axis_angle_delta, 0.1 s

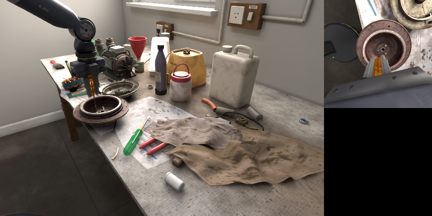R 553 32 128, 0 0 -100, 99 14 0, 19. Base. Camera 356 -702 461, 50 71 -49, 82 -57 0

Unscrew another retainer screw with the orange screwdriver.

position: 0.1 0.0 -0.1; rotation: 0.00 0.00 -1.00 29.0; gripper: 0.0
base: 0.0 0.0 0.0
